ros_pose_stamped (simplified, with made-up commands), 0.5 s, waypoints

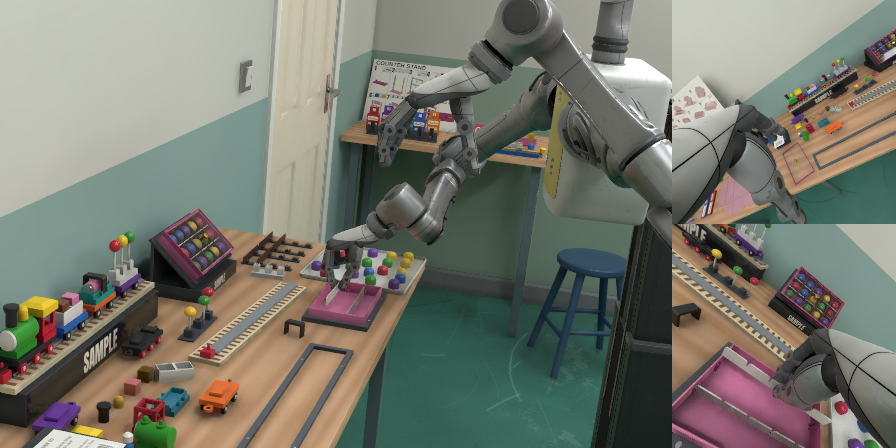R 532 -142 58, 7 -1 -100, 99 -11 7, 0, tips 18 45 134, 26 58 135, 7 58 135, -11 47 60. L 349 541 506, 0 0 -100, -100 0 0, 104, tips 9 10 133, 25 -112 135, 6 -113 135, -11 -113 131. Base. Camera 324 1904 802, 11 -95 -28, -99 -13 8
right_pose: {position: {x: 0.5323, y: -0.1415, z: 0.0584}, orientation: {x: 0.743, y: 0.668, z: 0.023, w: 0.024}}
right_gripper: {position: 0.0000}
right_thumb: {thumb_x: 0.0176, thumb_y: 0.0449, thumb_z: 0.1340}
right_index: {index_x: 0.0258, index_y: 0.0581, index_z: 0.1354}
right_middle: {middle_x: 0.0070, middle_y: 0.0578, middle_z: 0.1350}
right_ring: {ring_x: -0.0107, ring_y: 0.0471, ring_z: 0.0599}
left_pose: {position: {x: 0.3495, y: 0.5408, z: 0.5059}, orientation: {x: 0.707, y: -0.707, z: 0.000, w: 0.001}}
left_gripper: {position: 0.1037}
left_thumb: {thumb_x: 0.0088, thumb_y: 0.0099, thumb_z: 0.1331}
left_index: {index_x: 0.0249, index_y: -0.1125, index_z: 0.1348}
left_middle: {middle_x: 0.0065, middle_y: -0.1126, middle_z: 0.1353}
left_ring: {ring_x: -0.0114, ring_y: -0.1133, ring_z: 0.1313}
base: {forward: 0.0000, left: 0.0000, turn_left: 0.000}

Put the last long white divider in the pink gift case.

right_pose: {position: {x: 0.5301, y: -0.1434, z: 0.0548}, orientation: {x: 0.731, y: 0.681, z: 0.015, w: 0.035}}
right_thumb: {thumb_x: 0.0176, thumb_y: 0.0600, thumb_z: 0.1281}
right_index: {index_x: 0.0238, index_y: 0.0499, index_z: 0.1325}
right_middle: {middle_x: 0.0058, middle_y: 0.0504, middle_z: 0.1311}
right_ring: {ring_x: -0.0107, ring_y: 0.0472, ring_z: 0.0599}
left_pose: {position: {x: 0.3494, y: 0.5408, z: 0.5057}, orientation: {x: 0.707, y: -0.707, z: 0.000, w: 0.002}}
base: {forward: 0.0000, left: 0.0001, turn_left: 0.000}
